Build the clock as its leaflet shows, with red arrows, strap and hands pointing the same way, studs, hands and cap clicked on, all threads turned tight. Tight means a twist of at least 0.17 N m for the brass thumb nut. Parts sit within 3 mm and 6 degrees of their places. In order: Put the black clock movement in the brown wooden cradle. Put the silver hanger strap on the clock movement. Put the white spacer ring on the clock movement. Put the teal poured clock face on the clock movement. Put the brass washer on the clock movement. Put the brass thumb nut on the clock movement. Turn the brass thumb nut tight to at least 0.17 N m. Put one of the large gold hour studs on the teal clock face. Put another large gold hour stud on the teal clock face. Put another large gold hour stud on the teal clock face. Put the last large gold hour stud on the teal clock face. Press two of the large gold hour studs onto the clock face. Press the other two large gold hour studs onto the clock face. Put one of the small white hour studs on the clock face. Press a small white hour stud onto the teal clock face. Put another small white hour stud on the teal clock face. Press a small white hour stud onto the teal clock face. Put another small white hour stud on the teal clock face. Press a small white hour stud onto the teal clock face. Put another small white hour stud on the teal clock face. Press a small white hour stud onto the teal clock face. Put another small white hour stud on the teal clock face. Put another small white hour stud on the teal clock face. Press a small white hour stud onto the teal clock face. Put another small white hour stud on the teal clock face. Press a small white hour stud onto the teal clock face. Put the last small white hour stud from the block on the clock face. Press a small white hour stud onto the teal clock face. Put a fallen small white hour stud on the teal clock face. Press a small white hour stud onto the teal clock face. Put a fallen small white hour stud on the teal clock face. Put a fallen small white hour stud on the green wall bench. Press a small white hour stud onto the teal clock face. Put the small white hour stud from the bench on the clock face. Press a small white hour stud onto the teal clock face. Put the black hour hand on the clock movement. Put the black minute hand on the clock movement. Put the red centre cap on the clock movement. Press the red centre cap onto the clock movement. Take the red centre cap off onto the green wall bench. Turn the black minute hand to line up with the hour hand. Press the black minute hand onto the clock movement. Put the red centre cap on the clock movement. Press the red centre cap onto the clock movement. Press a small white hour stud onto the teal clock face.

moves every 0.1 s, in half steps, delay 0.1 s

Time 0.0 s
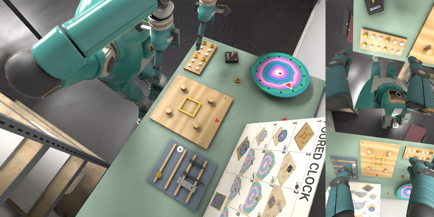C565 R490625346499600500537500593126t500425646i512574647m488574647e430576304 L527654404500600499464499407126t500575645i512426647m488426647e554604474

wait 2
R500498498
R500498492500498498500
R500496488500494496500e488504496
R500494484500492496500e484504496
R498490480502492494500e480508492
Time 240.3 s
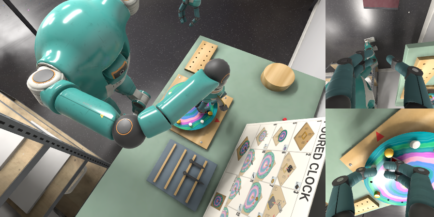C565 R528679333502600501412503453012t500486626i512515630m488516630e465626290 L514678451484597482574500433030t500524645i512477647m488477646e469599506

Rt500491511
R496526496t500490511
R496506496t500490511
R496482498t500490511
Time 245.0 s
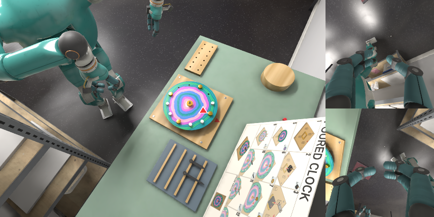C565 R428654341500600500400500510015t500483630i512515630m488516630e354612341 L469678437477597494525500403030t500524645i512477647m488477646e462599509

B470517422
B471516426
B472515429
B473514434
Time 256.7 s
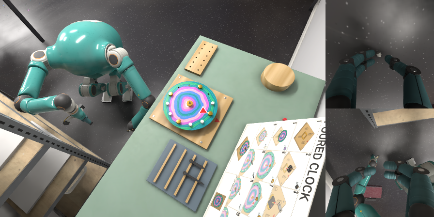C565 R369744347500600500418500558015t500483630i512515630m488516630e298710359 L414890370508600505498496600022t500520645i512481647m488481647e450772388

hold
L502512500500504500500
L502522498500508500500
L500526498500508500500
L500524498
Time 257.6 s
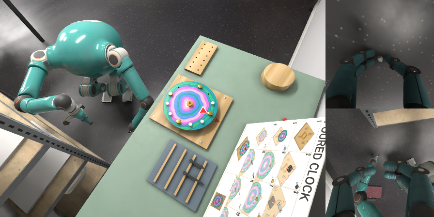C565 R369744347500600500418500558015t500483630i512515630m488516630e298710359 L415897370508600504503496600022t500520645i512481647m488481647e446777389

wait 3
Lt500495500i500505500m500505500
hold
Li500505500m500505500
Lt500495500i500505500m500505500
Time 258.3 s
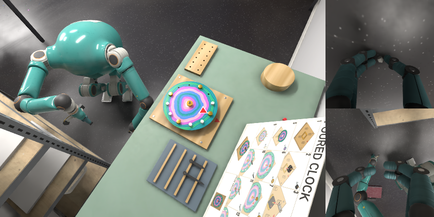C565 R369744347500600500418500558015t500483630i512515630m488516630e298710359 L415897370508600504503496600016t500517645i512484647m488484647e446777389

Li500505500m500505500
Lt500496500i500505500m500505500
Lt500495500i500506500m500505500
Li500506500m500505500
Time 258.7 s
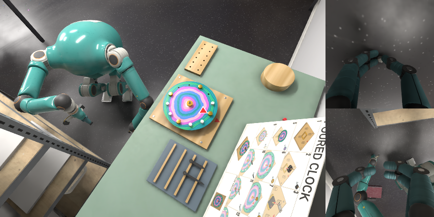C565 R369744347500600500418500558015t500483630i512515630m488516630e298710359 L415897370508600504503496600006t500512645i512490647m488489647e446777389

Lt500499499i500501499m500501499
Lt500497498i500502498m500504498
Lt500496497i500502498m500505497
Lt500495498
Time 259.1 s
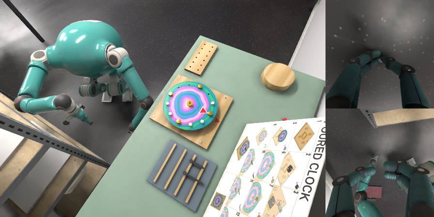C565 R369744347500600500418500558015t500483630i512515630m488516630e298710359 L415897370508600504503496600001t500510645i512494646m488491647e446777389

L498496500m500504499
L500482502t500497500
L500470500
L502466500t500498499i500502500m500502499
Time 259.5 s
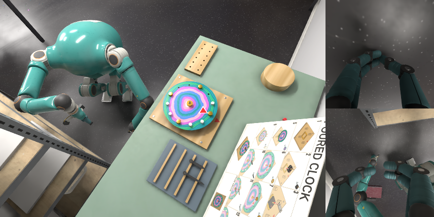C565 R369744347500600500418500558015t500483630i512515630m488516630e298710359 L415895370508600504503496600000t500506644i512495645m488494646e447776388

L500474500t500497499m500503499
L500488500500500500500i500503499
hold
Lt500497499
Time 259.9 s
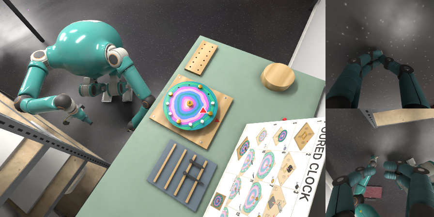C565 R369744347500600500418500558015t500483630i512515630m488516630e298710359 L415890370508600504503496600000t500506644i512496645m488496645e450772388

hold
L500500500t500501500i500500501m500500501
Lt500501500
hold
R500502498 Lt500497499i500502499m500502499
Lt500495498i500504498m500503498
Lt500498499i500501499m500500499
R498502498 Lt500506501i500493501m500493501
Lt500513502i500486501m500487501
Lt500514502i500486501m500487501
hold
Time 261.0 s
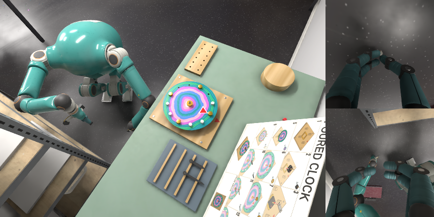C565 R369744347500600500418500558015t500483630i512515630m488516630e298710359 L415890370508600504503496600003t500511645i512491646m488490646e451772388

Lm500495500
hold
hold
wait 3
L498514500500490500500
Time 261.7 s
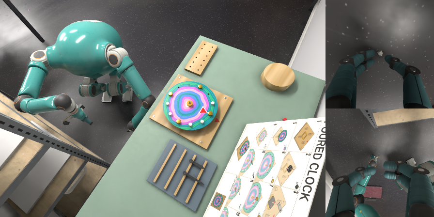C565 R369744347500600500418500558015t500483630i512515630m488516630e298710359 L415890370508600504503496600022t500520646i512481647m488481646e451772388

L498526500500482500500
L498530502500484500500
L498530500500492498500
L500528500500496498500
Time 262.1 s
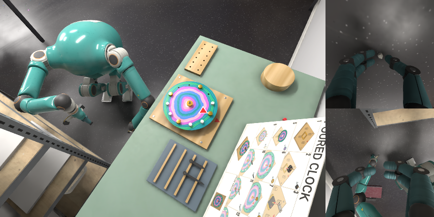C565 R369744347500600500418500558015t500483630i512515630m488516630e298710359 L414894370507600504494496600022t500520646i512481647m488481646e448775389

L498522500
L500512500
hold
Li500498501
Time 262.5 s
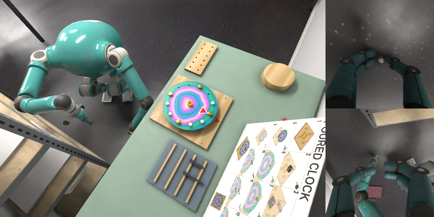C565 R369744347500600500418500558015t500483630i512515630m488516630e298710359 L415898370508600504492497600021t500520646i512483646m488481646e446778390

hold
Li500497501
hold
Li500496502
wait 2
L498504504
L496502504i500495502
L496502504i500495502
Li500496502
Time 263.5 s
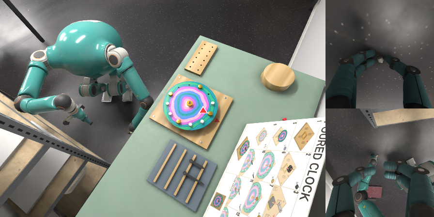C565 R369744347500600500418500558015t500483630i512515630m488516630e298710359 L415898370508600504492497600022t500520646i512481646m488481646e446778390

hold
Li500496502
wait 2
Lt500494499i500504500m500505500
Li500505500
Lt500494500i500505500
Lt500495500i500505500m500505500
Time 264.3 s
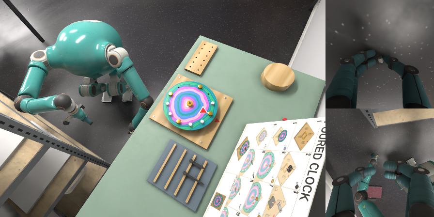C565 R369744347500600500418500558015t500483630i512515630m488516630e298710359 L414898370508600504492497600015t500516645i512483647m488485646e446778390

Lt500496500i500505500m500505500
Lt500495500i500506500m500505500
Lt500495500i500506500m500505500
Lt500501500i500506500m500501500
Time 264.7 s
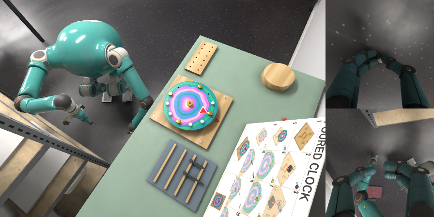C565 R369744347500600500418500558015t500483630i512515630m488516630e298710359 L414898370508600504492497600007t500511646i512485647m488489647e446778390

Lt500501499i500507499m500500499
Li500507499m500500499
Li500507499
Li500506500
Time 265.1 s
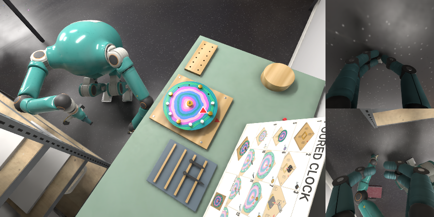C565 R369744347500600500418500558015t500483630i512515630m488516630e298710359 L414898370508600504492497600005t500512645i512491647m488489646e446778390

Lt500497499i500502499m500502499
Lt500495498i500502498m500504498
Lm500504499
Li500501499m500505499
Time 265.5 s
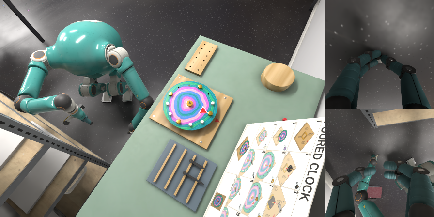C565 R369744347500600500418500558015t500483630i512515630m488516630e298710359 L414898370508600504492496600001t500510644i512495645m488489646e445778390

Lt500497499
hold
hold
L500496502
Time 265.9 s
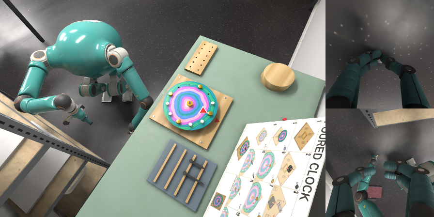C565 R369744347500600500418500558015t500483630i512515630m488516630e298710359 L414898370508600504492496600000t500509644i512495645m488489647e445778390

L500490502
L500480498
L500472498m500505498
L502472498
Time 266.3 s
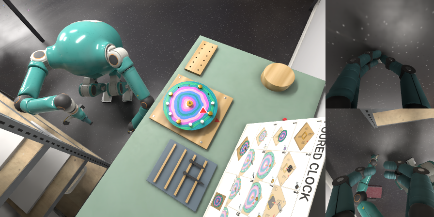C565 R369744347500600500418500558015t500483630i512515630m488516630e298710359 L414895371508600504492496600000t500510644i512495645m488489647e447776389

L500478500
L500488500
hold
hold
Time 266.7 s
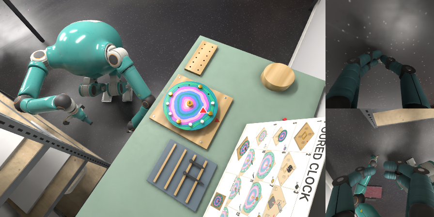C565 R369744347500600500418500558015t500483630i512515630m488516630e298710359 L414891371508600504492496600000t500510644i512495645m488489647e450773389

hold
L500476500
L500450502
L500434500
L500426500502498500500
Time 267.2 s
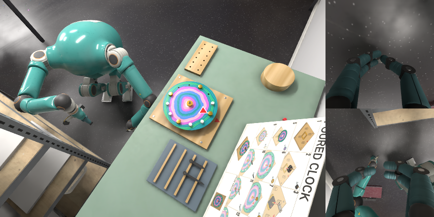C565 R369744347500600500418500558015t500483630i512515630m488516630e298710359 L414883371508600504492497600000t500510644i512495645m488489647e453770388

L502416500502496500500
L502410500500492500500
L502404500500482500500
L504396500498472500500e540434505
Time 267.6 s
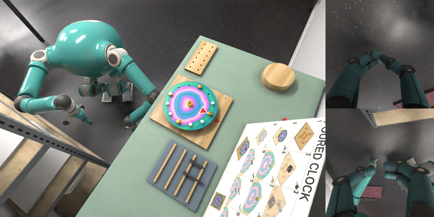C565 R369744347500600500418500558015t500483630i512515630m488516630e298710359 L414864371507600504487497599000t500510644i512495645m488489647e462758387

L506390500498464500500e540428509
L506386500498458500500
L506386500498456500500
L506384498498456500500
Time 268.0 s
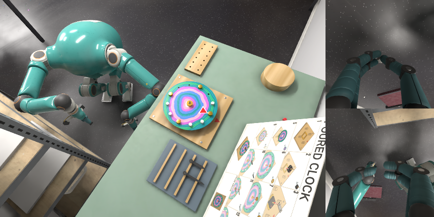C565 R369744347500600500418500558015t500483630i512515630m488516630e298710359 L416840371506600503461500592000t500510644i512495645m488489647e470744390

L508384498498456500500
L508386500498456502500
L506386498498456502500
L506386498500456500500e516432528
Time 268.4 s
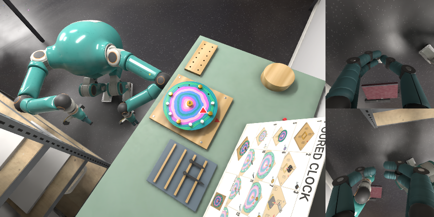C565 R369744347500600500418500558015t500483630i512515630m488516630e298710359 L417814371504600502433501575000t500510644i512495645m488489647e477729396

L506384498500456500500
L506386498498458500500
L508388498498458500500
L508386496500456502500
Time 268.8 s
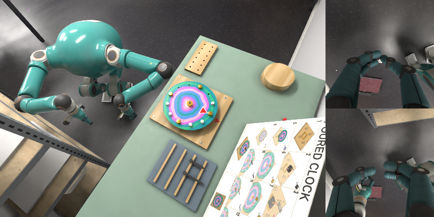C565 R369744347500600500418500558015t500483630i512515630m488516630e298710359 L419789371503600501413502549000t500510644i512495645m488489647e481715403

L508386496500456502500
L506386496500458500500t500498499m500506497
L506392498500460500500
L506402498500464502500
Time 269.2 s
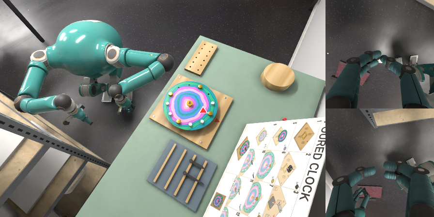C565 R369744347500600500418500558015t500483630i512515630m488516630e298710359 L420763371501600501402501519000t500510645i512495645m488490646e483707410

L504426496500472502500
L502454496500482500500
L500480498
L500496498t500498500i500499501m500503499
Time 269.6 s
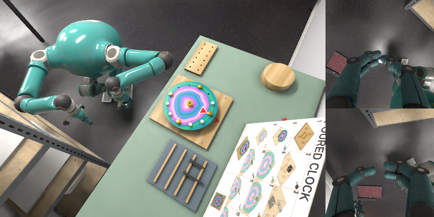C565 R369744347500600500418500558015t500483630i512515630m488516630e298710359 L421749371500600500400500501000t500510645i512495645m488490646e482704412

Lt500499500
hold
Lt500498499m500502499
hold
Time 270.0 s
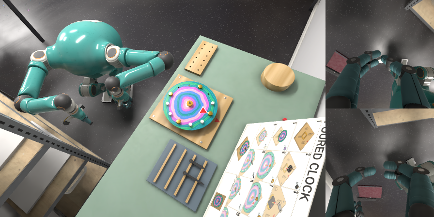C565 R369744347500600500418500558015t500483630i512515630m488516630e298710359 L421749371500600500400500501002t500511645i512494646m488490646e482704411

L500502496
hold
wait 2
R498500498 L498500498
R498496498 L498496498
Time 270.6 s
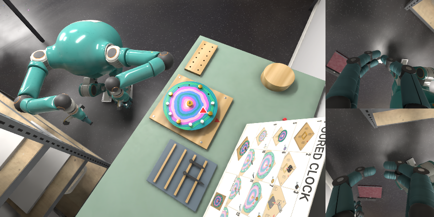C565 R369744347500600500418500558015t500483630i512515630m488516630e298710359 L421749371500600500400500501002t500511645i512494646m488490646e482704411

R500488498e500488502 L500488498e500490500
R500478498e500478506 L500480500e500482502
R500470500e500472508 L500472500e498476500
R500464502e502466510 L500464500e498472500
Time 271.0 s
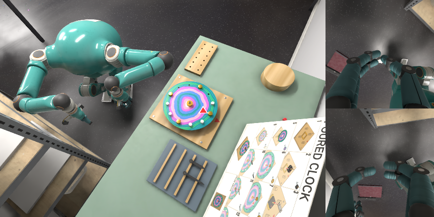C565 R369741346500600500418500558015t500483630i512515630m488516630e298707359 L421746371500600500400500501002t500511645i512494646m488490646e482703411

R500458502e500456512 L500458500e498466502
R500452502498500500500e502450514 L500452502e498464502
R500446500e502448514 L500446502498498500500e496462500
R500444500e504446516 L500444500e496460500
